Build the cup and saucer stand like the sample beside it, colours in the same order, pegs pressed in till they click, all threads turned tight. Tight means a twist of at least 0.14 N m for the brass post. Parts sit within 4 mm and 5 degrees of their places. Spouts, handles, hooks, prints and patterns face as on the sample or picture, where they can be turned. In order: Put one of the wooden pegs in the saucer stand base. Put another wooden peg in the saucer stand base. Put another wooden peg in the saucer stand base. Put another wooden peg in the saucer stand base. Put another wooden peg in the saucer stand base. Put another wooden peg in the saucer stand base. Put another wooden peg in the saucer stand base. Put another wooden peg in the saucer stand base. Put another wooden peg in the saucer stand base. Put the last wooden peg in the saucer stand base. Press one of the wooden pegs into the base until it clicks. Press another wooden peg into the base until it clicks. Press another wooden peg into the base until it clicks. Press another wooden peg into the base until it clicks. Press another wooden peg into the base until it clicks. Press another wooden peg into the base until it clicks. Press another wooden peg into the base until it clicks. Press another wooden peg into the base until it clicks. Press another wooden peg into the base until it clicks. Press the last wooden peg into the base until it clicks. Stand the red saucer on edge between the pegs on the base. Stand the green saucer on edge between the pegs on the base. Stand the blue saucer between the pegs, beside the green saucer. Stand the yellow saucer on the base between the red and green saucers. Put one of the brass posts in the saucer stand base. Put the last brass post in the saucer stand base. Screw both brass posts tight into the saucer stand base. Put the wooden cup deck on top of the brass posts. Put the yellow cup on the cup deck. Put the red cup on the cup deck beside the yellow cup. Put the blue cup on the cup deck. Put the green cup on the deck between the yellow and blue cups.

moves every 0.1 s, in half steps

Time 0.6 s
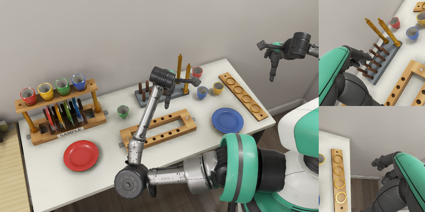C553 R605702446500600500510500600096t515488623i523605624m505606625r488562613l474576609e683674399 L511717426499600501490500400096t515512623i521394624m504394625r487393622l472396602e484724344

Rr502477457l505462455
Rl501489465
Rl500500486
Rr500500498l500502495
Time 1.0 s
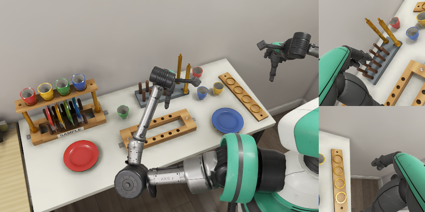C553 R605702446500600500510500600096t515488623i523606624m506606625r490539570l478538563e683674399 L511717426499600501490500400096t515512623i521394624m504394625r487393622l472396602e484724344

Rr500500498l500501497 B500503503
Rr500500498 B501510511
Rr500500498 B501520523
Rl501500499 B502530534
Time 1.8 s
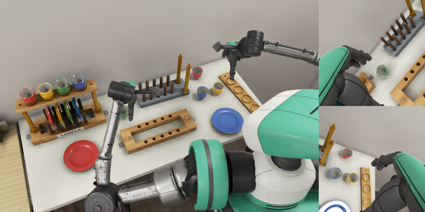C553 R562702446500600499492501600096t515488623i523606624m506606625r490540567l479539560e647674414 L473717410499600500508500400096t515512623i521394624m504394625r487393622l472396602e461724324

B501557564
B501556564
B501554561
B501550556
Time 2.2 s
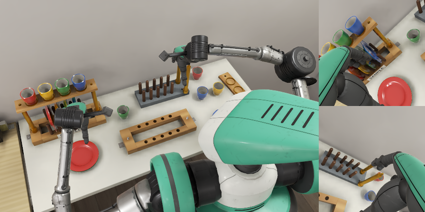C553 R517702438500600500474501597096t515488623i523606624m506606625r490540566l479539560e607674421 L436717386499600500526500403096t515512623i521394624m504394625r487393622l472396602e440724299

B502544549
L506496499 B502536541
B501527531
B501517520
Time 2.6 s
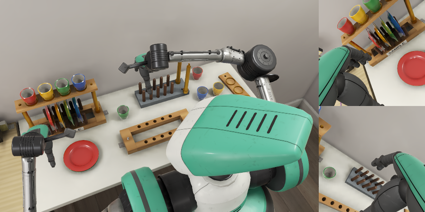C553 R488702427501600500462500593096t515488623i523606624m506606625r490540566l479539560e580674422 L414717366500600500538500407096t515512623i521394624m504394625r487393622l472396602e430724280

B501507509
hold
hold
hold
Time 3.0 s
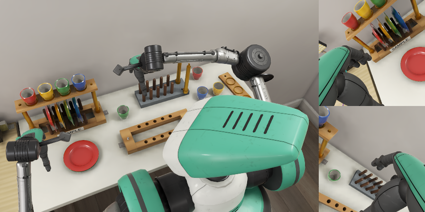C553 R486702426500600500461500592096t515488623i523606624m506606625r490540566l479539560e576674422 L413716364499600500539500408096t515512623i521394624m504394625r487393622l472396602e428724278

hold
hold
R500528523500486500500t500505501i500491501m500494500
R505558549500472500500t500511501i500486501m500489500
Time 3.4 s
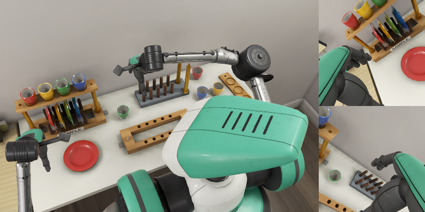C553 R485703427500600500458500591096t515489623i523603625m506605625r490540566l479539560e578675423 L412717363499600500539501408096t515512623i521394624m504394625r487393622l472396602e428724278

R508578565500464500500t500512501i501486500m500488500
R506580565500462500500t500513500i501489500m500488500
R505580562500462500500t500512500i500488500m500488500e543554516
R504578561502462501500t500513500i500487500m500488500e540548511
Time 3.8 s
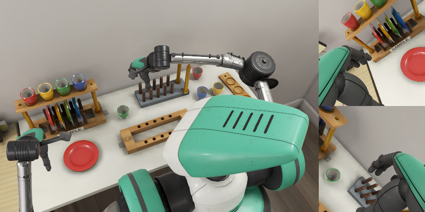C553 R486720440501600500435501576067t515505624i524585625m506589625r490540566l479539560e586687428 L413717364499600500539500408096t515512623i521394624m504394625r487393622l472396602e428724278

R504578561502462501500t500513500i500488500m500488500
R505578562502462501500t500511500i500488500m500488500
R505586559500462500500t500510500i500495500m500488500
R504584556499462502500t500509500i500495500m500493500
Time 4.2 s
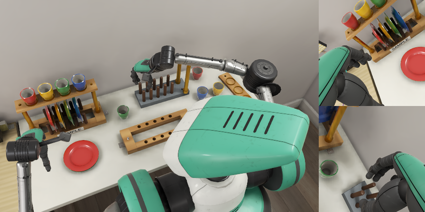C553 R487737453501600500416501555038t515519624i524571625m506573625r490540566l479539560e591698429 L413717363499600500539500408096t515512623i521394624m504394625r487393622l472396602e429724278

R503582542499466502500t500502500i500497500m500495500
R504572528502472501500t500503500i500497500m500497500
R500544513502484501500t500503499m500497499
R502514504502494501500t501515496i499493498m500493497r500500497l500500498
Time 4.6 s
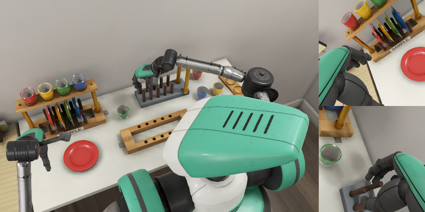C553 R487751459500600500408501538029t515524624i524568625m506568625r490540566l479539560e591706429 L413717364499600500539500408096t515512623i521394624m504394625r487393622l472396602e429724278

R500500500t500501500i500499500m500499500r500500499l500499500
Rt501508498i499495499m500496499r500500498l500500499
R500502500t499496502i500501501m500501502r500500501l500500501
R503516500t500500501i500497500m500497501e502498501
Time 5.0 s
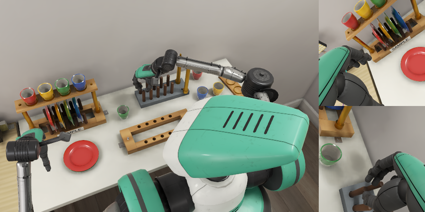C553 R487751460500600500407500537017t516532623i523563625m506564624r490540565l479539559e592706429 L413717363499600500539500408096t515512623i521394624m504394625r487393622l472396602e429724278

R503532500t499499502i501498501m500497501
R503534500t500503500i501496500m500495500
R502528501t500504500i500496500m500495500
R500514500t500505500i500495500m500495500
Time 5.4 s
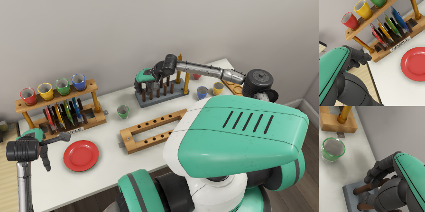C553 R488758460500600500407500537012t515532624i524560625m506560625r490540566l478539559e592708429 L413717364499600500539500408096t515512623i521394624m504394625r487393622l472396602e428724278

Ri500495500m500495500
Rt500504500i500495500m500495500
Rt500502499i499499499m500499499
Rt500507498i499498499m500498498r500500499l500500499
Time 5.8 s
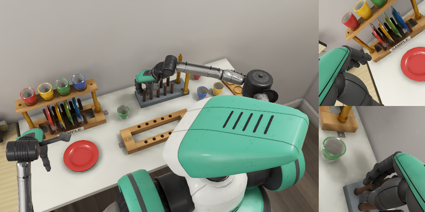C553 R488758460500600500407500537007t515534625i524556626m506556626r490540566l478539559e592708429 L413717363499600500539500408096t515512623i521394624m504394625r487393622l472396602e428724278

R502498501t501511496i499497498m500497497r500500497l501500497
R502490501i499495499m500495498
R500478500t501510497i499495498r500500497l501501497
R498466499i499494498r500500497l501501498
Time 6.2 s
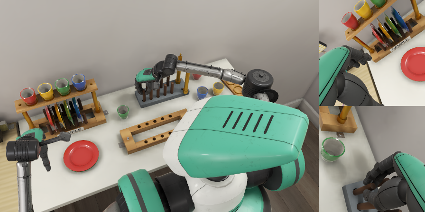C553 R488757460500600500407500537006t515536624i524557626m506557625r490540563l479539557e592708429 L413717364499600500539500408096t515512623i521394624m504394625r487393622l472396602e428724278

R500456493l500500498
R502448464r500500497l500500498
R505448431
R506462404r500501497l500501498e523476500
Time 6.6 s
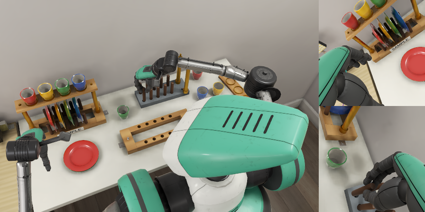C553 R488748455500600500407500537006t515536624i524556625m506556625r490540560l479540554e594704429 L413717364499600500539500408096t515512623i521394624m504394625r487393622l472396602e428724278

R507478392e518480499
R508490388e516486499
R508494388r500501499l500501498
R508500388
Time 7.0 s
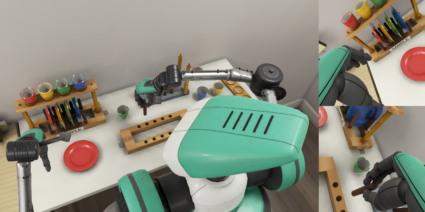C553 R490744430500600501407499537006t515536624i524556625m506556625r490541557l478541552e598701429 L413717363499600500539500408096t515512623i521394624m504394625r487393622l472396602e428724278

R506502391
R506510401r499501499
R505518418e482500501
R503526447
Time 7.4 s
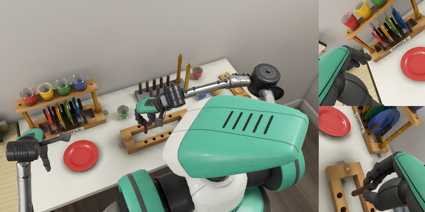C553 R491746409500600501407499537005t515536624i524556625m506556625r490542556l478542551e595701429 L413717363499600500539500408096t515512623i521394624m504394625r487393622l472396602e428724278

R502530471
R501522488
R501508496
R501502498498500499500
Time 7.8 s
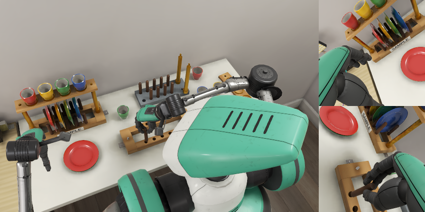C553 R492750405500600500407500537005t515536624i524556625m506556625r490542556l478542551e594703429 L413717364499600500539500408096t515512623i521394624m504394625r487393622l472396602e428724278

hold
hold
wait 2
R502498501
hold
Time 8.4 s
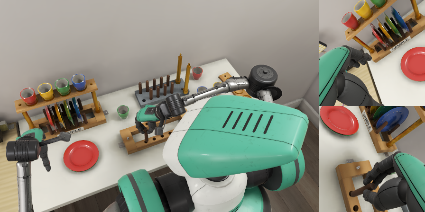C553 R492750405500600500407500537005t515536624i524556625m506556625r490542556l478542551e594703429 L413717364499600500539500408096t515512623i521394624m504394625r487393622l472396602e428724278

hold
hold
R496506502
R493512502
R494512501
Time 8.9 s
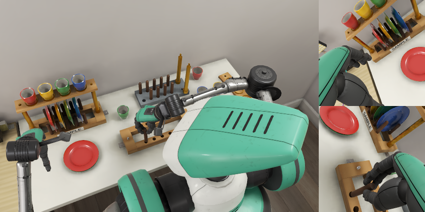C553 R491751406500600500407500537005t515536624i524556625m506556625r490542556l478542551e594704429 L413717364499600500539500408096t515512623i521394624m504394625r487393622l472396602e428724278

R497508500
R500508500
R501510498
R504512498
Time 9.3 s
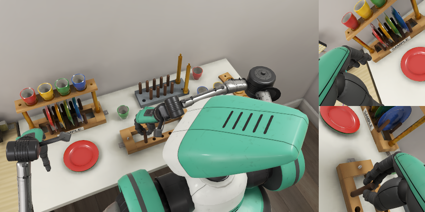C553 R491753406500600500407500537005t515536624i524556625m506556625r490542556l478542551e593705429 L413717364499600500539500408096t515512623i521394624m504394625r487393622l472396602e428724278

R504514498
R504518498
R503520500
hold
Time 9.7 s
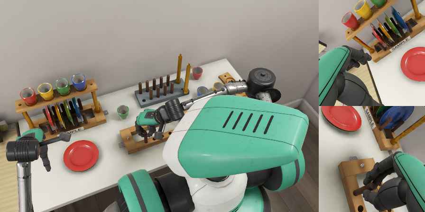C553 R491756405500600500407500537005t515536624i524556625m506556625r490542556l478542551e594706429 L413717363499600500539500408096t515512623i521394624m504394625r487393622l472396602e428724278

R502508501
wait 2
Rt500505499i499498499m500498499
R501502498t500499500i500499500m500499500
R501494498i500501500m500501500
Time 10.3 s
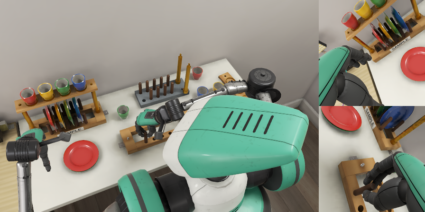C553 R491756405500600500407500537006t515535624i524557625m506556625r490542556l478542551e594707429 L413717363499600500539500408096t515512623i521394624m504394625r487393622l472396602e428724278

R500480500t500499500i500502500m500502500
R500460500t500499500i500503500m500503500
R501442506t500498500i500503500m500503500e502468501
R504442534t500492500i500508500m500509500r500500503l500499503e517466501
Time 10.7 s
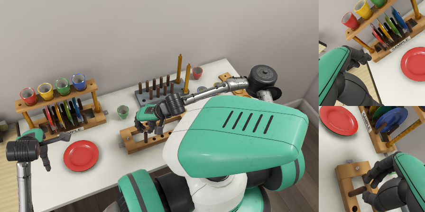C553 R491749406500600500407500537011t515533624i524560625m506559625r490542556l478542551e594703429 L413717364499600500539500408096t515512623i521394624m504394625r487393622l472396602e428724278

R506452568t500494500r500499504
R508470592500500500500m500506500r501497505l501498506
R509486603r500499505
R509498606t500499500r500500504l500500503
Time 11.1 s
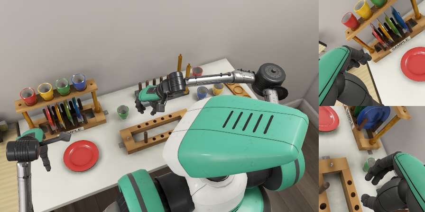C553 R493742426500600500407500537025t515527624i524567625m506567625r490540563l479539557e600700428 L413717364499600500539500408096t515512623i521394624m504394625r487393622l472396602e428724278

R508504607r500501503l500500502
R508504607r500500502l500500502e508502499
R509506606r500500502e503502500
R509512603e494506501
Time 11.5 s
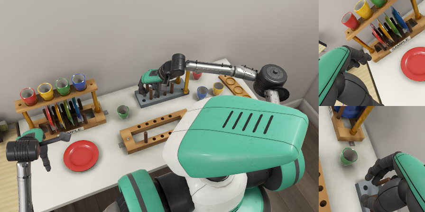C553 R494743445500600500407501537025t515526624i524567625m506567625r490540565l478540559e601701428 L413717363499600500539500408096t515512623i521394624m504394625r487393622l472396602e428724278

R507520599e490512500
R505534579
R504542554
R503532525
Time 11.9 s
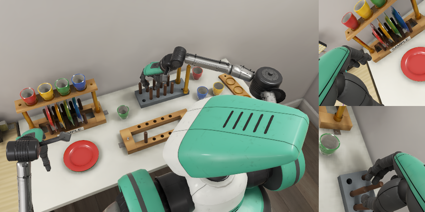C553 R496751463501600499407501537025t515526624i524567625m506567625r490541566l478540559e599705428 L413717364499600500539500408096t515512623i521394624m504394625r487393622l472396602e429724278

hold
hold
hold
hold
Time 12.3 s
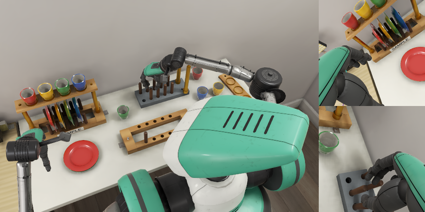C553 R496752463500600500407500537025t515526624i524567625m506567625r490541566l478540559e599706428 L413717363499600500539500408096t515512623i521394624m504394625r487393622l472396602e429724278

R500516500t500503500i499497500m500498500
R498532499t500505500i499495500m500496500
R498536499t500505500m500496500
R500526500t500504500i500495500m500495500
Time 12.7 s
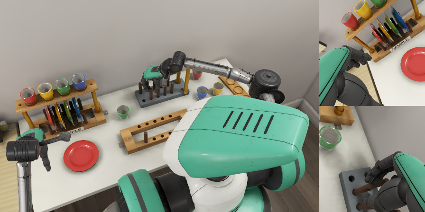C553 R496757463500600500407500537016t515531624i523562625m506563625r490541566l478540559e598708428 L413717364499600500539500408096t515512623i521394624m504394625r487393622l472396602e429724278

R500516500t500504500i500495500m500495500
Rt500504500i500495500m500495500
Rt500504500i500495500m500495500
Rt500502500i500495500m500495500
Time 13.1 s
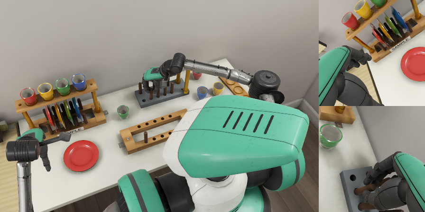C553 R496759463500600500407500537008t515534625i524557626m506558626r490541566l478540559e598709428 L413717364499600500539500408096t515512623i521394624m504394625r487393622l472396602e429724278

Ri500499500m500499500
R500498500t500507498i500498499m500499499r500500499
R500490500t501512496i499497498m500497498r500500497l501500498
R500478500t501512496i499496498m500495497
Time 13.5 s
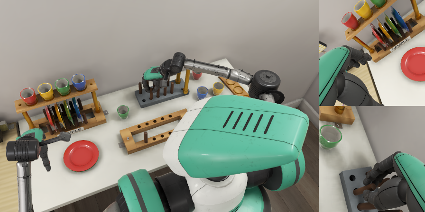C553 R495757463500600500407500537006t515536624i524556625m507558626r490541564l479540558e598708428 L413717364499600500539500408096t515512623i521394624m504394625r487393622l472396602e429724278

R500464500i499495498m499493497r500500497l501501497
R500456493i499494498r500500497
R504450462500506500500l500500498e514472501
R505450431500512500500r500500497l500500498e526468500
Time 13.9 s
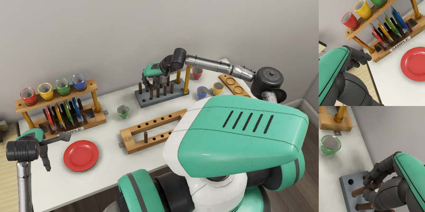C553 R496749460500600500408500538005t515536624i524555625m506557625r490541561l479540556e600705428 L413717364499600500539500408096t515512623i521394624m504394625r487393622l472396602e428724278

R508464405500514500500e527476498
R509480393500514500500i499496499r500501497l500501498e521486496
R508492388498514499500e515490497
R508496388498514499500r500501498l500501498e506490499
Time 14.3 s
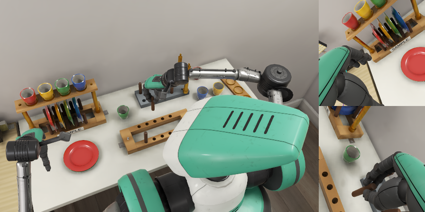C553 R497744439500600501412500548005t516536624i524555625m506557625r490541558l478541553e605701428 L413716364499600500539500408096t515512623i521394624m504394625r487393622l472396602e428724278

R508502388498514499500e496494502
R507506392500514500500e485496503
R506512404498512499500r500501499l500500499
R505520421498510499500
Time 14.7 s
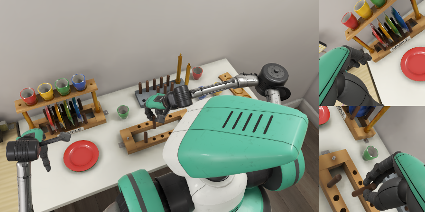C553 R499746415500600501418500557005t516536624i524555625m506557625r490542557l478542551e602700428 L413717363499600500539500408096t515512623i521394624m504394625r487393622l472396602e428724278

R503526447498508499500
R503532470500506500500
R501522488
hold
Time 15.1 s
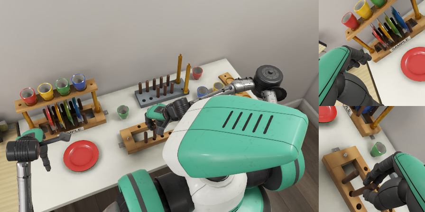C553 R500751409500600501420500560005t516536624i524555625m506557625r490542556l478541551e599703429 L413717364499600500539500408096t515512623i521394624m504394625r487393622l472396602e428724278

R500500500
hold
R498500499
R497502498
R495506496
